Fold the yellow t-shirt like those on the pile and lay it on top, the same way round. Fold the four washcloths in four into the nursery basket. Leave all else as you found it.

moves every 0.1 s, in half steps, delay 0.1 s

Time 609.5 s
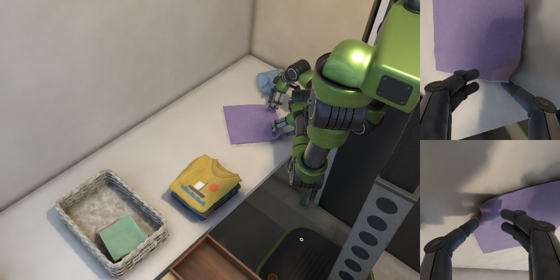C546 R576797597466593488507489401033t500475646i512525647m488524647e649751518 L580798549452586518588548507033t500525646i512475647m488476647e583748453

R498454499500498490500t500499500i500501500 L499456492504490491500i500499500m500499500
R498458499501498488500 L499458492504490491500
R500466497501500491500 L496464492504488491500
R500478497501500491500 L493472493504486491500
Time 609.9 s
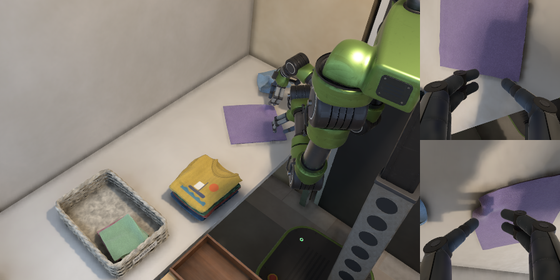C546 R576791598471595487507489401034t500474646i512525647m488525647e647751520 L580792548455588518589543512034t500526646i512475647m488475647e582749452

R501486496501500491500 L487478494502484490500
R501492496501498491500 L478482497502482490500
R502494494501498491500m500501500 L468484497502480490500t500501500
R501496491 L460486498502478490500
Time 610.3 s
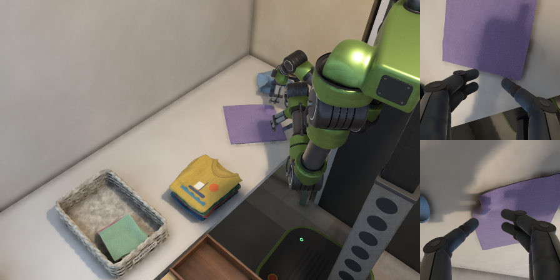C546 R576788597475596488507490401035t500474646i512525647m488525647e646751522 L578788547459590515590538520034t500526646i512475647m488475647e582749451

R504496488502500494500 L451486500502474490500
R503496485503500492500 L444486503502472490500
R504496483503500492500 L439486503502470490500
R503496482503500492500 L433488504502468490500
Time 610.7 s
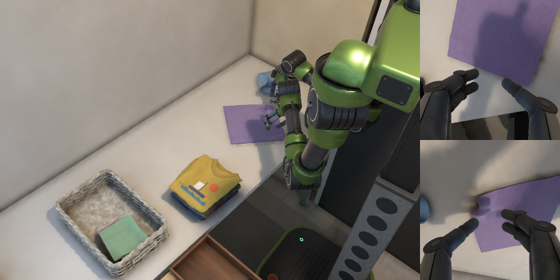C546 R577788596479597489507490401035t500474646i512525647m488526647e646751521 L571786548462592511589532533035t500527646i512475647m488475647e580749452

R505498482 L428490505502466490500
R505498482503500495500 L425490509502464487500
R505498479503500495500t500499500i500501500 L424490510502464487500i500499500m500499500
R505498479503500492500 L424490510502462487500
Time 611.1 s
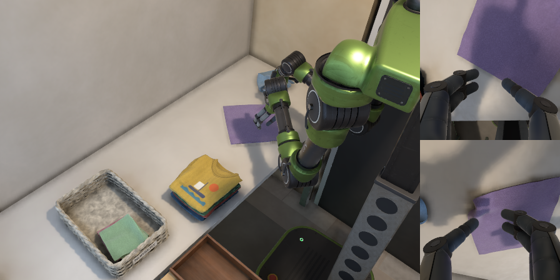C546 R577787593482598491507492401035t500474646i512525647m488526647e646751520 L560784549467594506583526548035t500527646i512475647m488475647e577748454

R505498479503500492500 L426492511501462488500
R505498479 L428492513502462490500
R504500481502498494500 L431494515502462490500
R504500481502498494500 L435494516502462490500
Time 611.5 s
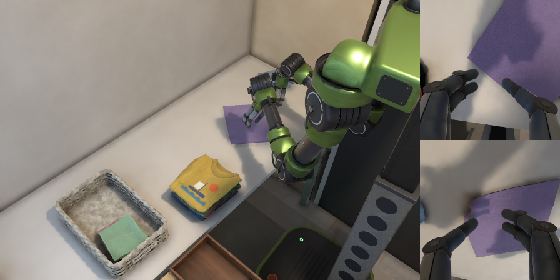C546 R578787590486599492506493400036t500473646i512526647m488526647e647751519 L549783551472596500574521564036t500527646i512474647m488474647e574747458

R505500482502498494500 L441496517502464490500
R504500481502500494500 L450496519502464490500
R503500482502500494500 L457498519504466491500
R502500484 L466500520504466491500
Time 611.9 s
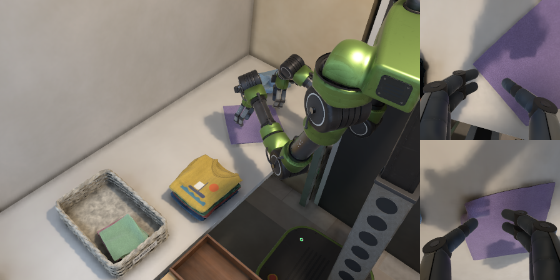C546 R579787588489599493507494400036t500473646i512526647m488526647e648751518 L540782553479598497561516578036t500527646i512474647m488474647e570745462

R503500485502498494500 L471502524504464491500
R502502484502496494500 L478508528504462491500
R502504484502496494500 L480512532504460491500
R502506484502496494500 L483516535504458491500
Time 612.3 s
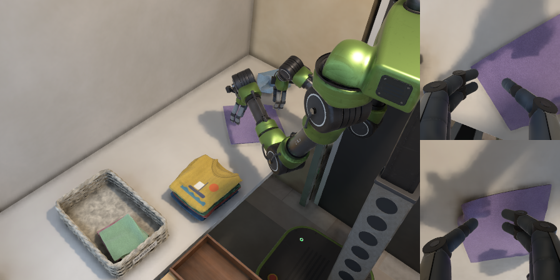C546 R579787585492599494508494400036t500473646i512526647m488526647e649751517 L535783557485599495546512588036t500527646i512474647m488474647e567743465

R503508482502496494500 L485520536504458491500
R501508481502496494500 L488522538504456491500
R500508483502496494500 L490524539506456492500
R502508484502496494500 L491526538506456492500
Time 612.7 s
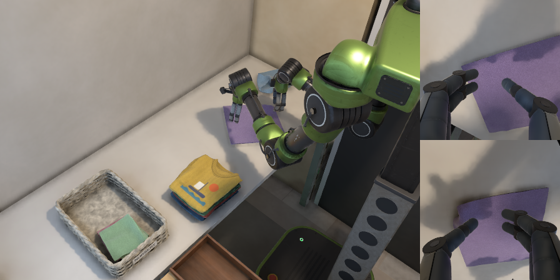C546 R579788583495600495510495401036t500473646i512526647m488526647e649751517 L533786563491599494525509596036t500527646i512474647m488474647e565741469

R500508486502496494500 L492526536506458492500
R500508486502496494500 L494526533506462492500
R500508486501496496500 L495524531505464493500
R501508488501496496500 L498522528505468493500
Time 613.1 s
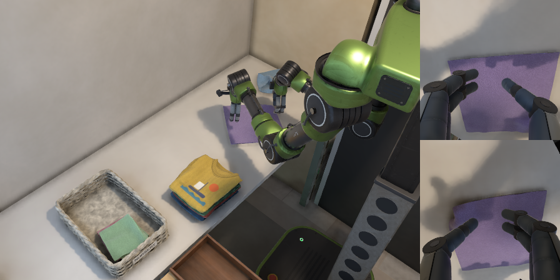C546 R579790581499600495511496401036t500473646i512526647m488526647e650751516 L532790569497600495504505600036t500527646i512474647m488474647e564739473

R501508488 L498520523503474495500
R501506491501498498500 L500514517502480497500
R500504493501498498500 L499510512501486498500
R501502496 L501506506
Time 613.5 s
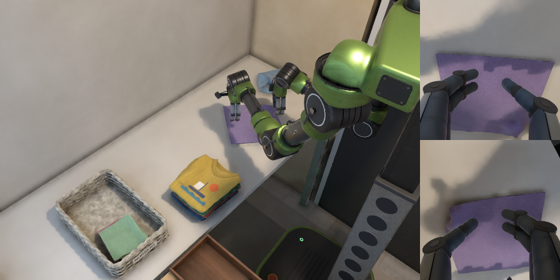C546 R579791580500600496513496401036t500473646i512526647m488526647e650751516 L531793572500600496490504599036t500527646i512474647m488474647e563737476

hold
hold
hold
R501508498 L501506498
R501518496 L501512498503500500500
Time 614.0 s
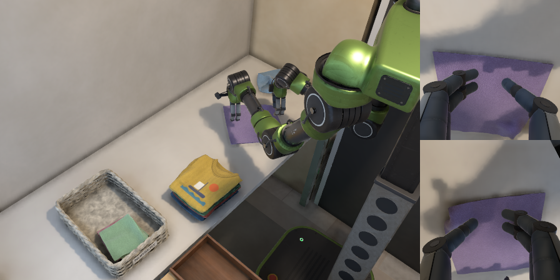C546 R579791579501600496513496401036t500473646i512526647m488526647e650751516 L531794573501600496488504599036t500527646i512474647m488474647e563737477

R499534494502500501500 L498524499
R500544493 L498532499
R499548494 L498536499502500501500
R499546494503500500500 L498534499
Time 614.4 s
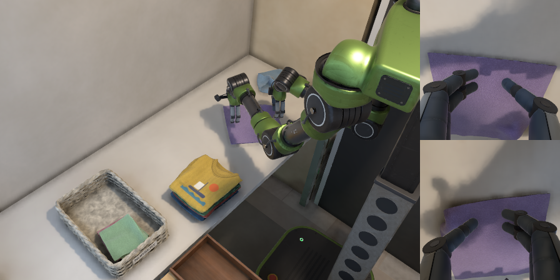C546 R579796579501600496513496401036t500473646i512526647m488526647e651751515 L531797573501600497488503599036t500527646i512474647m488474647e563737476

R500538497 L500530497
R501530496 L501526498
R501522498502500501500 L501522498
R501520498 L501518498503500500500
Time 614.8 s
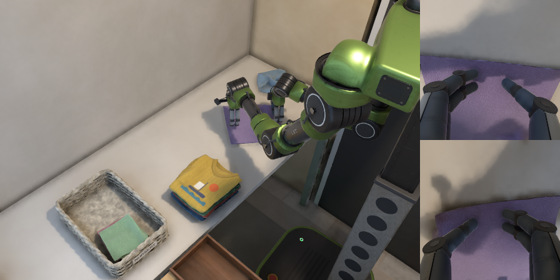C546 R579802579501600497513497401036t500473646i512526647m488526647e652751515 L531802573500600497488503599036t500527646i512474647m488474647e563737477

R501516498 L501516498
R501514498 L501514498
R501510498 L501510498
R501508498 L501508498
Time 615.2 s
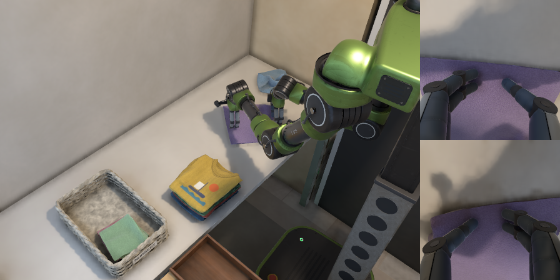C546 R579804579500600498513498401036t500473646i512526647m488526647e652751515 L531804573501600498488502599036t500527646i512474647m488474647e563737476

Lt500501500
Rm500501500
hold
Li500500499
Rt500499499i500501499
Lm500499499
Rt500501500i500499500m500500499 Li500499500m500501499
Rt500505500i500496500m500497500 Lt500497499i500502500m500503499
Rt500510498i500492499m500493499 Lt500493498i500505499m500507499
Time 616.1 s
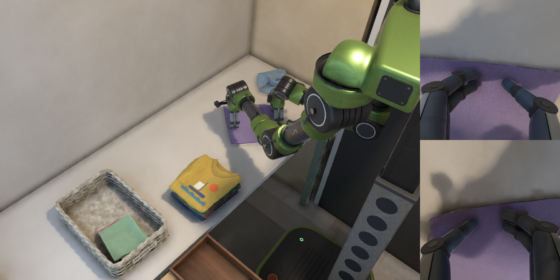C546 R579804579500600498513498401037t500472645i512526646m488526646e652751515 L531804573501600499488501599036t500527645i512473646m488474646e563737476

Rt500515495i500489497m500489497 Lt500489497i500509499m500509499
Ri500490498m500490498 Lt500487496i500510498m500510498
Rt500505499i500495499m500495499 Lt500489497i500509498m500510498
Rt500500502i500499501 Lt500494499i500506499
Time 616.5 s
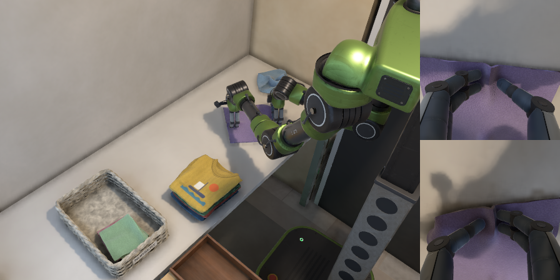C546 R579805579501600498513498401014t500486641i512517644m488517644e652751515 L531805573501600498488502599019t500517642i512480645m488481645e563737476

Rt500496503i500502501m500502501 Lt500500501i500502500m500502500
Rt500494503i500503502m500503502 Lt500502502i500500501m500500501
Rt500493502i500505502m500504502 Lt500504502i500498501m500498501
Rt500496502i500503502 Lt500505503i500497502m500496502
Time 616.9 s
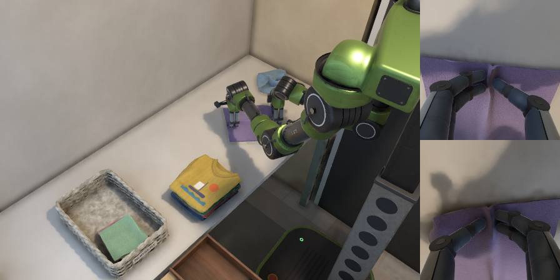C546 R579805579500600498513498401015t500484644i512516645m488517645e652751515 L531805573501600498488502599009t500513642i512485644m488487644e563737477

Rm500502501 Lt500506503i500496502m500495502
Rt500500501i500500501m500499501 Li500496502m500496502
Rt500505498i500496499m500496499 Lt500499500i500500501m500501500
Rt500512495i500491497m500491497 Lt500495498i500504499m500504499
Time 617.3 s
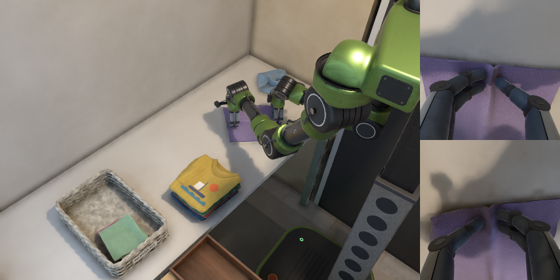C546 R579804579500600498513498401020t500481645i512518646m488518646e652751515 L531805573501600499488502599017t500517645i512483646m488483646e563737477

Rt500513495i500489497m500489497 Lt500494498m500505499
Rt500511496i500491497m500491497 Lt500494498i500505499m500505499
Lt500493498i500506499m500506499
Rt500504499i500496499m500496499 Lt500493497i500506498m500507498
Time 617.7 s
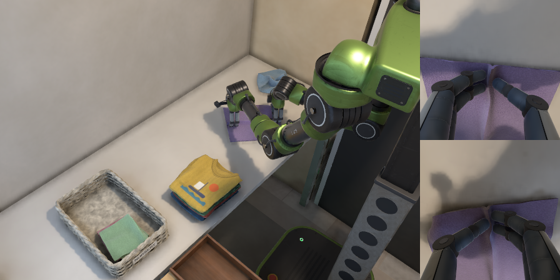C546 R579805579501600498513498401002t500491641i512509644m488510644e652751515 L531805573501600498488502599008t500512643i512486645m488487645e563737477

Lt500493497i500506498m500507498
Rt500506499i500495499m500494499 Lt500493497i500506498m500507498
Rt500510496i500491497m500491497 Lt500492497i500507498
Rt500514493i500489495m500488495 Lt500489496i500509497m500509497
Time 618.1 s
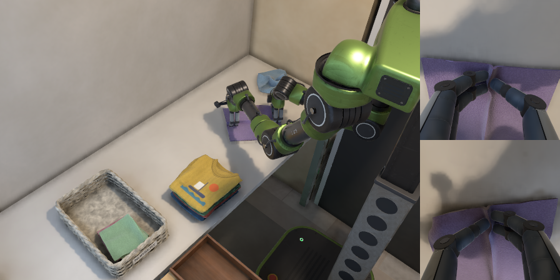C546 R579805579500600498513498401001t500491642i512509644m488510645e652751515 L531805573501600498488502599001t500508642i512490644m488491644e563737477

Rt500515493i500487495m500487495 Lt500485492i500512495m500512494
Rt500517491i500486494m500485493 Lt500482490i500515494m500515493
Rt500519489i500484492m500483492 Lt500481489i500516493m500516492
Rt500521487i500482491m500481491 Lt500479488i500517492m500518491
Rt500522486i500481490m500480490 Lt500478487i500518492m500519491
Li500518491
Lt500477486m500520490
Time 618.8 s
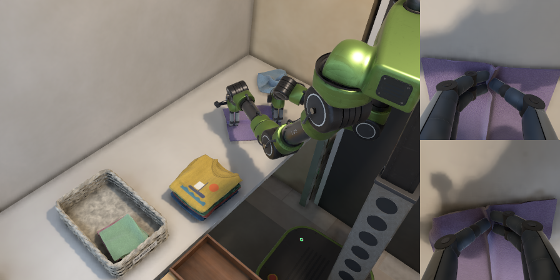C546 R579805579500600498513498401000t500492642i512508644m488509644e652751515 L531805573501600498488502599000t500507642i512492644m488492644e563737477

hold
Rt500522486
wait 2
R501494498 L501494498
R500488500502500501500 L500488500502500501500
R500476500504500501500 L497474500504500501500
R499464502507502500500 L496464502506502502500
R498452503509502501500 L496450502509502501500
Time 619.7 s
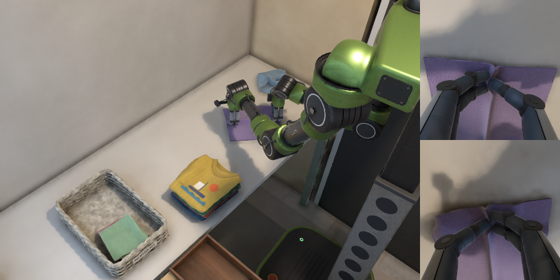C546 R578803579500600499513499401000t500492642i512508644m488509644e652751514 L531803573500600499488501599000t500507642i512492644m488492644e563737476

R495442504509502501500 L495444504509502501500
R495438504512502501500 L494438505512502501500
R494438505512502501500 L493436507512502501500
R494440505512502501500 L493440507512502501500
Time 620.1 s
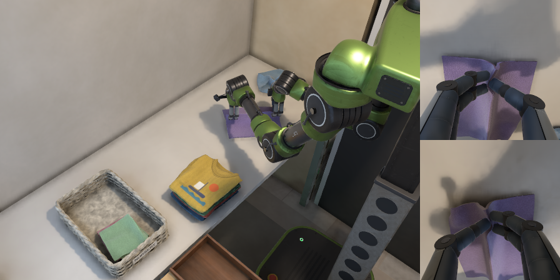C546 R578794580500600504512504401000t500492642i512508644m488509644e652751515 L530794574500600504489496599000t500507642i512492644m488492644e564738474

R493444507512502501500 L491444509512502501500
R491450509512502501500 L489450509512502501500
R489454512512502501500 L486454512512502501500
R485458514512502501500 L483456517512502501500
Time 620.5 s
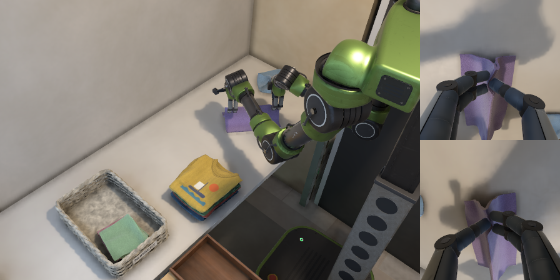C546 R576786581499600510511510401000t500492642i512508644m488509644e651751515 L528786576499599511490489599000t500507642i512492644m488492644e563739473

R482458519513502502500 L481458521513502502500
R481460521513502502500 L478460524513502502500
R479462522514502500500 L477462526513502502500
R479464522514502500500 L477464526513502502500
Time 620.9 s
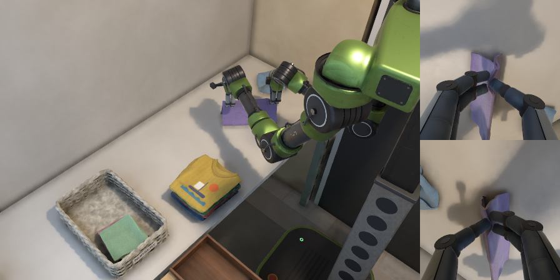C546 R573779584498599516510516402000t500492642i512508644m488509644e649751517 L525780579499599517491483598000t500507642i512492644m488492644e562738474

R481470521514502500500 L478468524513502502500
R484476516513502502500 L485476518513502502500
R488482511513502502500 L489482512513500502500
L493490507512500501500
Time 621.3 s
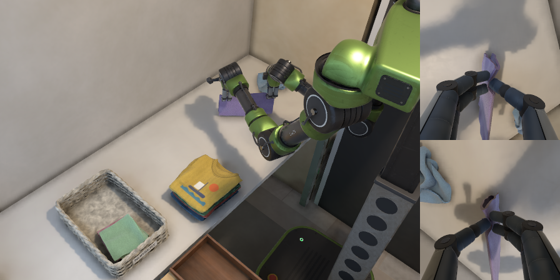C546 R570775588498597523509523403000t500492642i512508644m488509644e645751518 L522775583498597523492476597000t500507642i512492644m488492644e560737475

hold
hold
hold
hold
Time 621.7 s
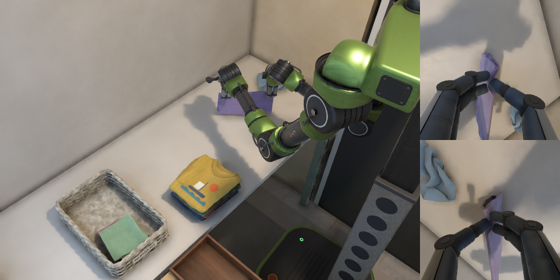C546 R570774588498596526508526404000t500492642i512508644m488509644e645751519 L521774584498596527492473596000t500507642i512492644m488492644e560737475

hold
hold
hold
hold
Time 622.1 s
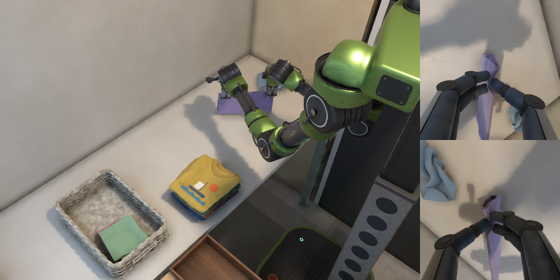C546 R570774588498596526508527404000t500492642i512508644m488509644e645751519 L521774584498596528492472596000t500507642i512492644m488492644e560737474

hold
hold
hold
hold
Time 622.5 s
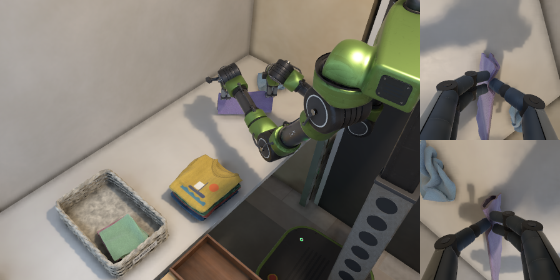C546 R570774588498596526508526404000t500492642i512508644m488509644e645751519 L521774584498596527492472596000t500507642i512492644m488492644e560737474

hold
hold
hold
hold
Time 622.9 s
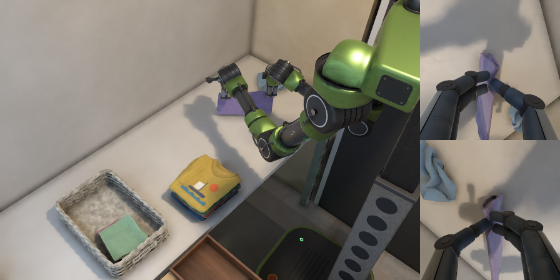C546 R570774588498596526508526404000t500492642i512508644m488509644e645751519 L521774584498596527492472596000t500507642i512492644m488492644e560737474

hold
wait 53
R502500494 L502498494
R504500488 L502498490497500500500
R503500478498500499500 L503500478
